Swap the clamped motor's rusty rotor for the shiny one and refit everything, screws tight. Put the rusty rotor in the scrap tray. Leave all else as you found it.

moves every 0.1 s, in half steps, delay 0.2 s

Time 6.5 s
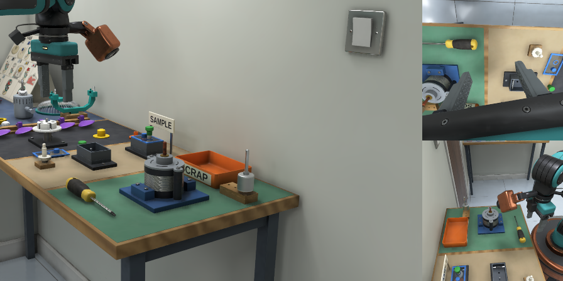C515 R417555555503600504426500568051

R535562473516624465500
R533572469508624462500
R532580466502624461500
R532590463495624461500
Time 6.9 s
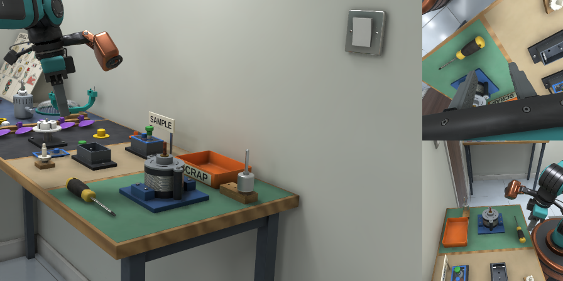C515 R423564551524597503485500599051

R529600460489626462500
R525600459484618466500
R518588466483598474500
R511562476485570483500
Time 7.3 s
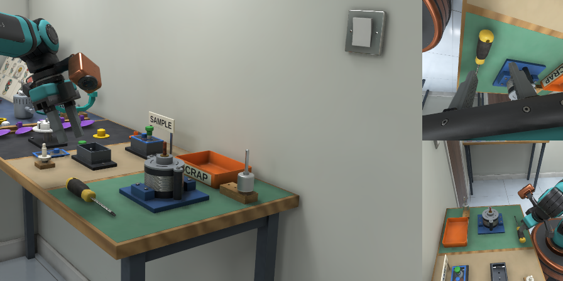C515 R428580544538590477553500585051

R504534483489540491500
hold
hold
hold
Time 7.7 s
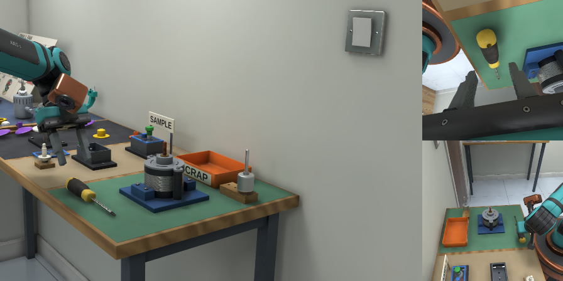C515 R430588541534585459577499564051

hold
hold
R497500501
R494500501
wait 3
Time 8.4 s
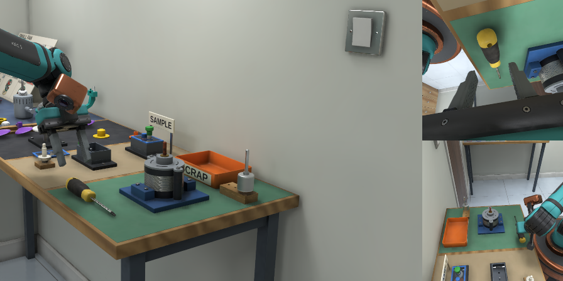C515 R430588541534585459577500564051

hold
R498516499502500501494
R499534497
R501556496
R499566497
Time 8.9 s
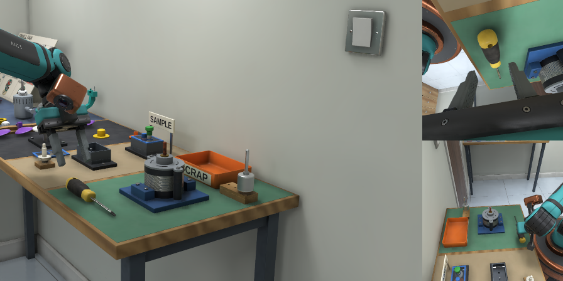C515 R429589541534585459577500564045

R498568499
R498560499
R498544499
R498528499
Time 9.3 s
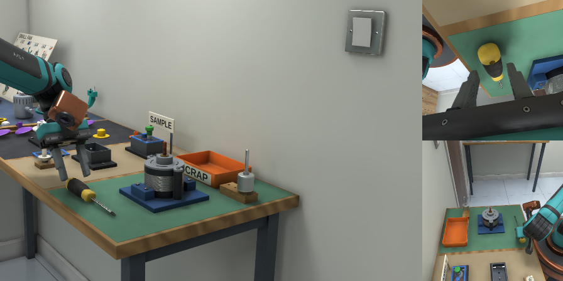C515 R430599541534585459577500564045

R496514499
hold
R496502499
hold
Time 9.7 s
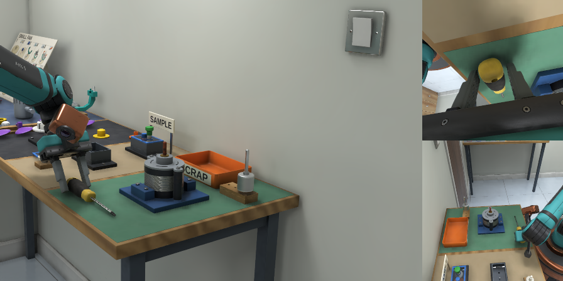C515 R430604541534585459577500564045

hold
R497500501500498500497
hold
R497500501500500500497
R498500499
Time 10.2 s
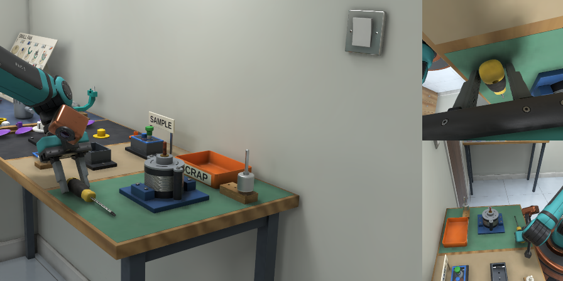C515 R430604541534585460577500564042

R498500499500500500497
hold
R497500501500500500497
R497500501
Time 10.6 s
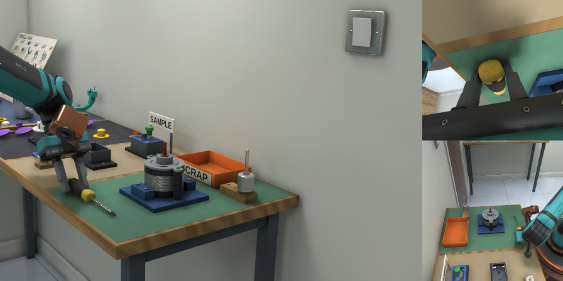C515 R430604541534585460577500564036

R497500501500500500497
hold
R498488499507500504500
R499468497516500513500
R506436492533500527500
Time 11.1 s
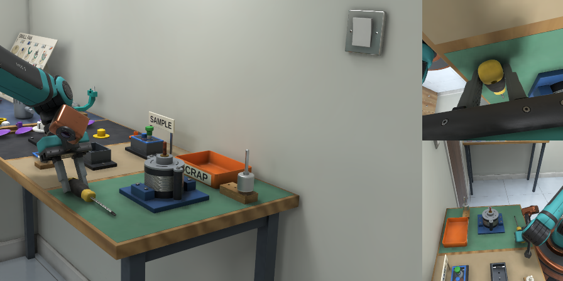C515 R430604541534585460577500564033

R511404483549500542500
R521386473560500550500
R527384463564500552500
R534394456562500551500
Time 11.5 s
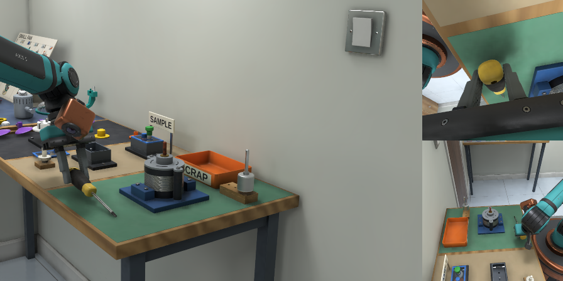C515 R431594540518595477577501564033

R539408452557500548500
R543420450555500544500
R546430446552500542500
R546440442550502541500
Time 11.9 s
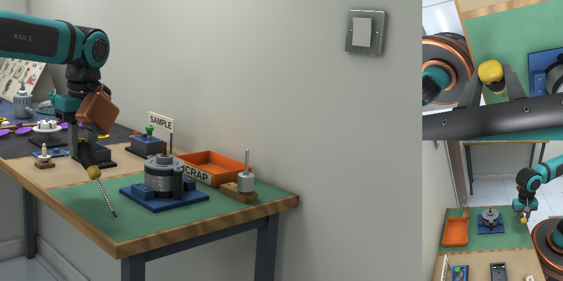C515 R437577532489599511576501565033

R549450437547502541500
R552458436548502539500
R554464433548500539500
R559472429550500541500
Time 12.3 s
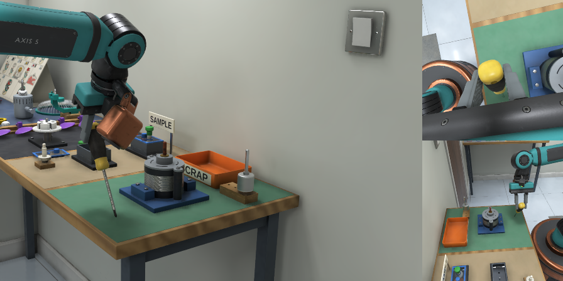C515 R445567523467586539577501564033

R548484438542500535500
R533496457528500523500
R514504478504500505500
R504510491483500486500
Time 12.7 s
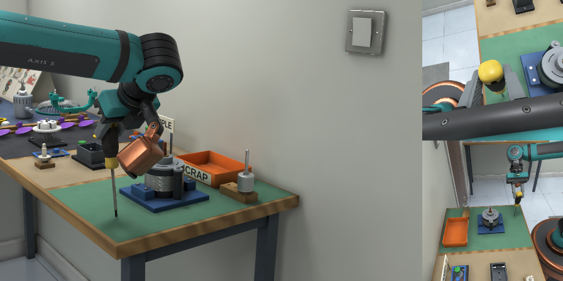C515 R455563512451564559577500564033

R499514494466500472500
R501516496458500465500
R501516496457500464500
R502514497457500464500
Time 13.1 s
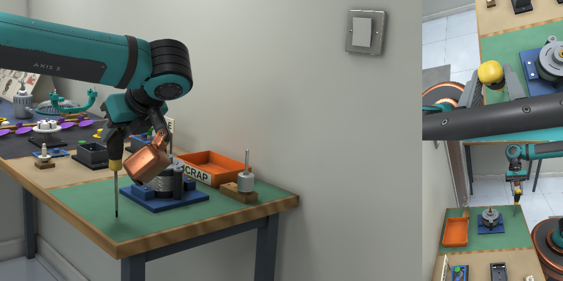C515 R456564510455571554577500564033

R502512497457500464500
R501512496458500462500
R502510494458500462500
R502508494458500462500
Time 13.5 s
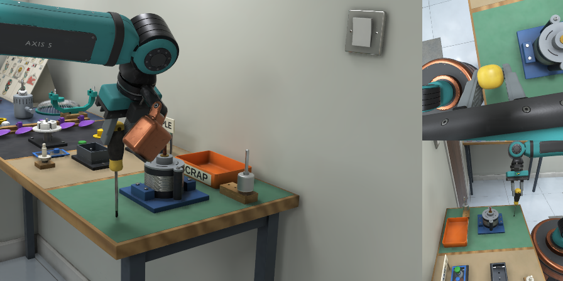C515 R457566509470589535577500564033

R502508494457500464500
R502508494457500464500
R501506496466500472500
R498504499479500481500
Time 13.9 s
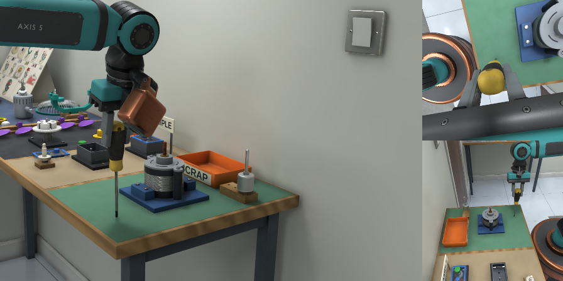C515 R458567508490599513577500564033

hold
R497504501495500497500
hold
hold
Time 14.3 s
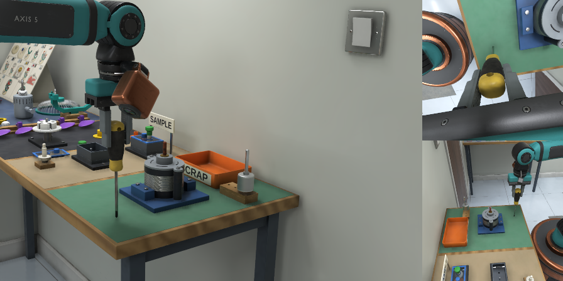C515 R458567508500600501577499564033

R497502501498500499490
R497500501498500499490
R498488503498502499490
R498470511498504499500
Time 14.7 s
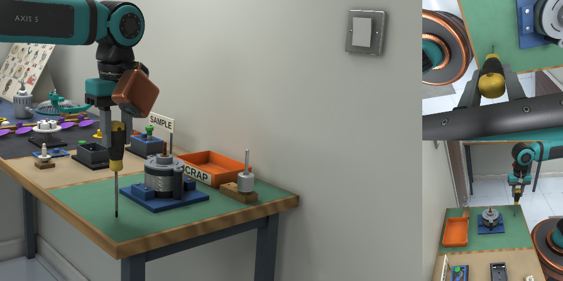C515 R458567507500600500577500564032

R506444535500514500500
R512424561500524500500
R522416589500536500500
R527416607500542500500
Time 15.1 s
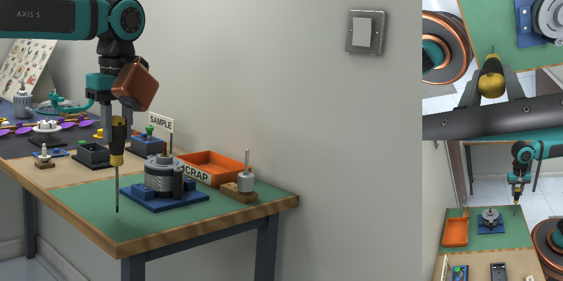C515 R459561510500600500579500561032

R530422617500548500500
R532428622502552501500
R533438628502554501500
R532448629501552498500
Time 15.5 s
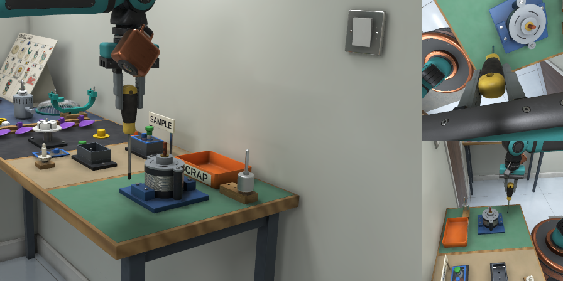C515 R464548527500600499592501540032

R528462613501546498500
R520474588501536498500
R512484551
R503492524502510501500
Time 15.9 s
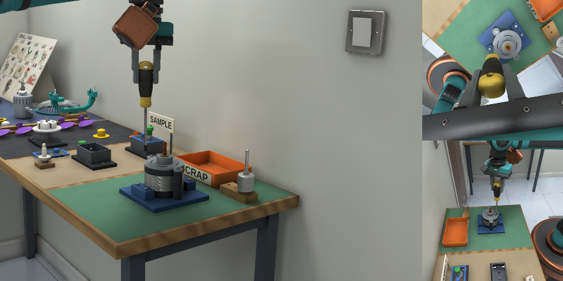C515 R470540547500600499599500513032

hold
hold
hold
R497514498
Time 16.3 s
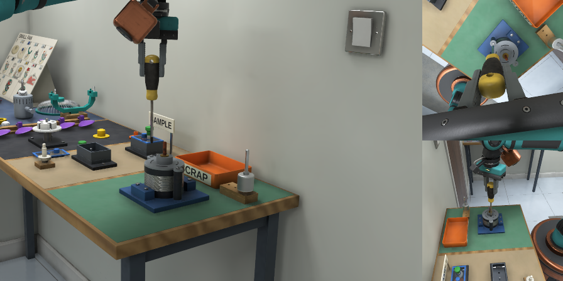C515 R471538552499600500600501506032

R495530497
R495542497
R497542498501492498500
R498532499501456498500
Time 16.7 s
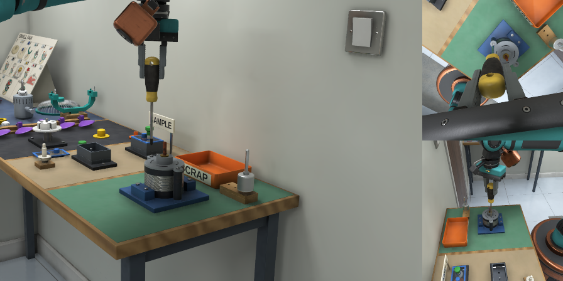C515 R471541552499600500600501506032

R498518499501412498500
R499508497498378499500
R500504500498362499500
R500504500498360499500
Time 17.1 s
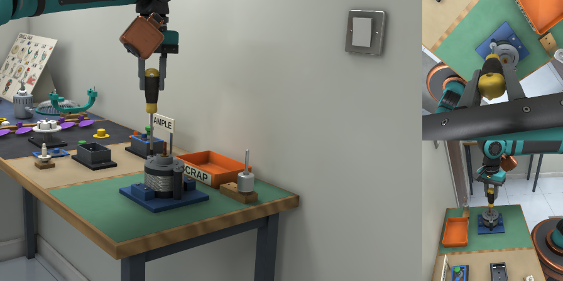C515 R471546552500600500594500534032

R500504500500358500500
R500502500501358498500
R500502500501358498500
R499502502501358498500
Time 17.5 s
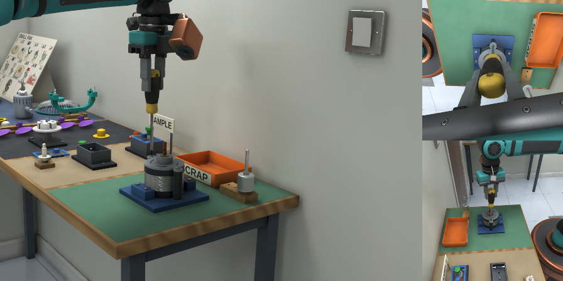C515 R472546552500600500541500591032

R501502503501360498500
R501502503501360498500
R498502503501360498500
R498502503503358499500
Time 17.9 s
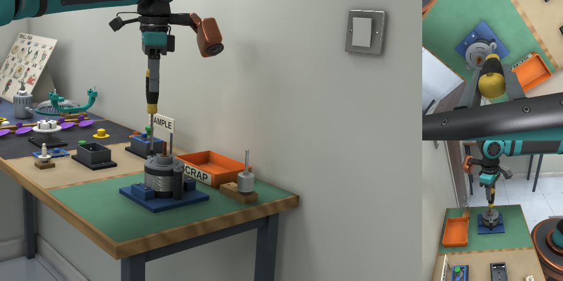C515 R472546552500600499463500593032

R498502503503358499500
R498502503502358501500
R496502502502358501500
R495502504503358499500
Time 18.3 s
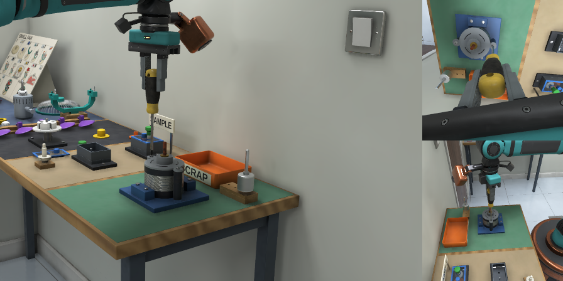C515 R472546552500600499407500537032

R493502503503358499500
R493502503503360499500
R494502501502360501500
R494502501502360501500
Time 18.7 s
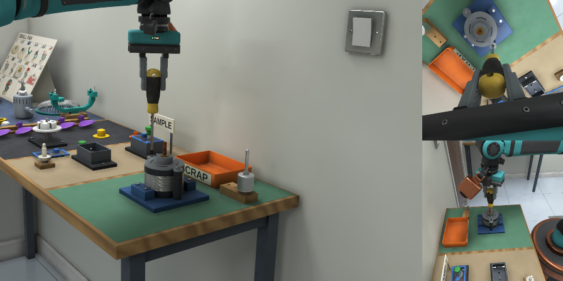C515 R472546553500600499409500458032

R493502500502358501500
R493502500502358501500
R493502500502360501500
R496502499502394501500
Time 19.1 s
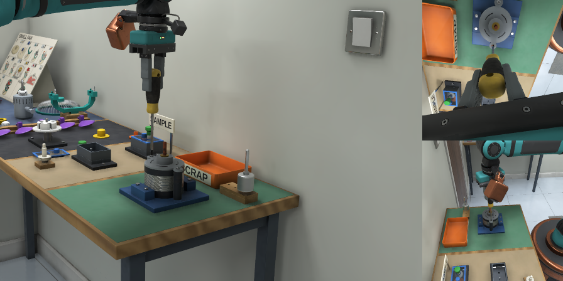C515 R471546553500600499467500406032

hold
R496502499502478501500
hold
hold
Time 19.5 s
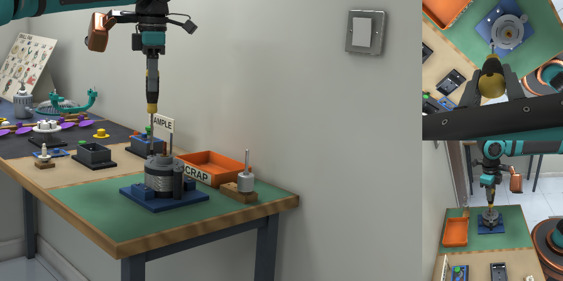C515 R471546552500600500522500402032

hold
R496486502
R496468502500504500500
R494452501500518500500
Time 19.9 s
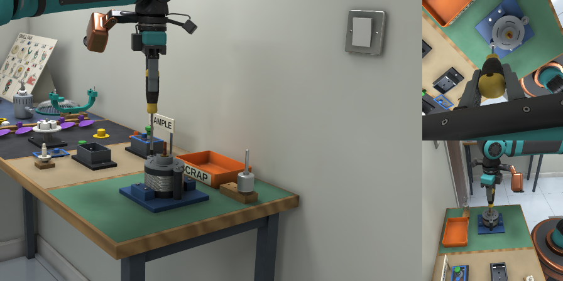C515 R471546552500600500523500403032

R497448498500540500500
R497462498500574500500
R498478499500606500500
R497492498500630500500
